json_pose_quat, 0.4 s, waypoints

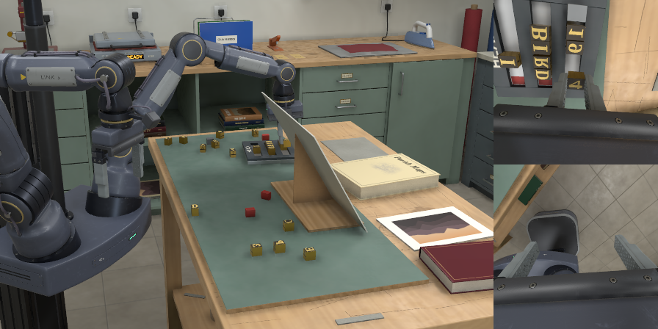R 381 -245 1095, 0 0 -100, -1 -100 0, 110. L 425 589 935, 7 4 -100, 86 51 8, 23. Base. Camera 1107 -1228 1587, -39 85 -36, 91 41 0
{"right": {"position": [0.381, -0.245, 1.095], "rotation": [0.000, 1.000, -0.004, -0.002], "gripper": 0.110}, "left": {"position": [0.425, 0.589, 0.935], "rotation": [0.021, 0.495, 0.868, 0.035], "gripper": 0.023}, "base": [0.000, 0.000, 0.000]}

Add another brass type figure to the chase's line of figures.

{"right": {"position": [0.380, -0.245, 1.095]}, "left": {"position": [0.424, 0.587, 0.931], "gripper": 0.000}}
